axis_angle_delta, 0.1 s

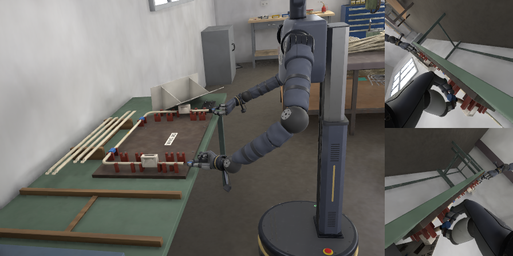R 506 -358 853, 100 -4 0, 3 94 -34, 11, tips 16 33 124, 25 58 126, 7 59 125, -10 43 56, -22 42 51. L 534 331 852, 100 -4 0, 4 94 34, 12, tips 15 -31 125, 23 -58 125, 7 -58 125, -10 -43 56, -22 -41 51. Base. Camera 227 1638 1562, 20 -91 -37, -98 -17 -11

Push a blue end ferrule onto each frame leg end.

right position: 0.3 0.0 0.0; gripper: 0.0; thumb: 0.2 1.1 -0.3; index: -0.2 -0.7 -0.2; middle: -0.1 -0.5 -0.3; ring: 0.0 -0.1 0.0; little: 0.0 0.0 0.0
left position: 0.4 -0.1 0.0; gripper: 0.0; thumb: 0.1 -0.7 -0.2; index: -0.1 0.5 -0.1; middle: 0.0 0.3 -0.1; ring: 0.0 0.1 0.0; little: 0.1 0.0 0.0
